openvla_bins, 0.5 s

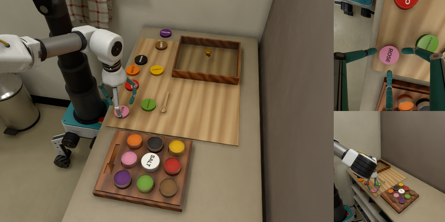R -176 -16 1078, 1 63 77, 90 33 -29, 71, tips 0 -42 199, 36 21 199, -36 21 199. Base. Camera 870, -1 -63 -78

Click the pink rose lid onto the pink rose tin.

128 136 137 128 128 128 103 128 128 128 128 128 128 128 128 128 128 128 128
